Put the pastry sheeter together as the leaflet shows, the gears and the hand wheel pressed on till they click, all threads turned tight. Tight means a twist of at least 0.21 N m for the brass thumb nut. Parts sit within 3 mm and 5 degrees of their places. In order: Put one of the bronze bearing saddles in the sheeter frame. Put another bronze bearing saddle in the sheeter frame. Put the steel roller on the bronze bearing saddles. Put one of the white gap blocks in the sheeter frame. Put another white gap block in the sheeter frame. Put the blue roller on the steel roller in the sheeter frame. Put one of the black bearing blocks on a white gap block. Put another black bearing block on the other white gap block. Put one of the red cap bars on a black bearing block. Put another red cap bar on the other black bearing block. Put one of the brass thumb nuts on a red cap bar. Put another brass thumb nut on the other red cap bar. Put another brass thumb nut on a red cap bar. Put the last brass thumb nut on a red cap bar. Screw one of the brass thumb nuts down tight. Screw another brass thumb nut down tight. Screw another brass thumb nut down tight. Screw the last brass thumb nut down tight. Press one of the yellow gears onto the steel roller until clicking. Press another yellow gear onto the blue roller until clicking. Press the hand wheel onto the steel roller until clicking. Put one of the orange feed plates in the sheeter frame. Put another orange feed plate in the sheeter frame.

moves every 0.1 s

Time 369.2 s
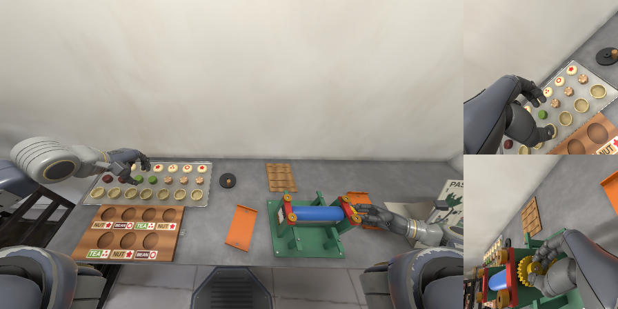C548 R611641303400505501504556583015t519530624i524561626m505557625r490543556l478542551e610604227 L423607323500600500481500402040t515481625i524425626m506425625r490460566l479461560e371552234 E500548

Rt500509498i499495499m500496498
Rt500499500i500501500m500501500
Rt500498500i500502500m500502500
R503499500t500498499i500504499m500504500
Rt500497500i500505500m500504500
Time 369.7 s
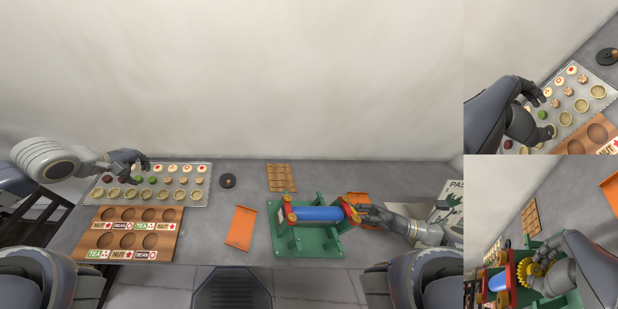C548 R611641303400505501504556583021t519526624i524563626m505560625r490543556l478542551e610604227 L422607323500600500481500402040t515481625i524425626m506425625r490460566l479461560e371552234 E500548

Rt498490500i500511500m500515500r500498504l500498504
Rt497483500i500518500m501522500r500499504l500499503
Rt497478500i499523500m501527500r500498507l501498506
Rt498475500i499526499m501527500
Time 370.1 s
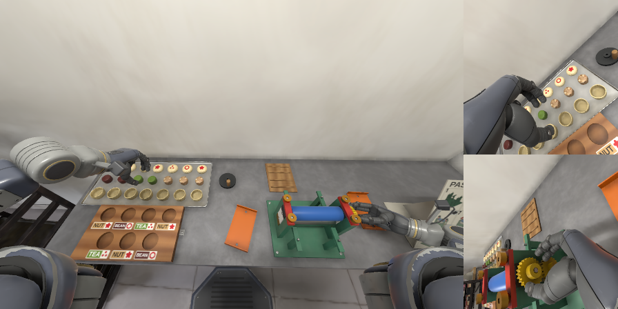C548 R612641303400505501504556583056t517511624i524582626m505581625r490541560l478540554e610604227 L422607323500600500481500402040t515481625i524425626m506425625r490460566l479461560e371552234 E500548

Rt498479499i499522499m501523500r500500504l500500503
Rt499487499i500514499r500500502l500500502
Rr500500502l500500502
hold
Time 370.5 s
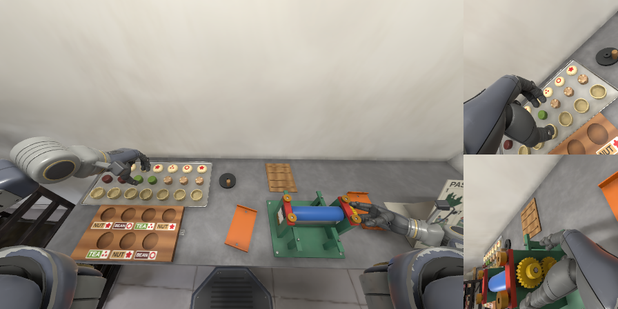C548 R612641303400505501504556583096t515490624i524604625m506603625r490541564l478540558e610604227 L422607323500600500481500402040t515481625i524425626m506425625r490460566l479461560e371552234 E500548

Rr500500502
hold
Rl501499501
hold
R501499499
R510498499
R520494498
